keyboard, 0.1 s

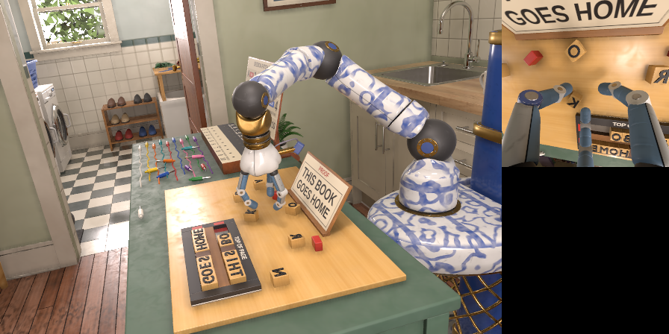R -7 406 862, 5 98 18, -31 19 -93, 46, tips 0 -31 147, 27 16 147, -26 16 147. Base. Camera 480, -4 35 94, 99 11 0

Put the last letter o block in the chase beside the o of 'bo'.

> d16 w12 i2 e5 l1
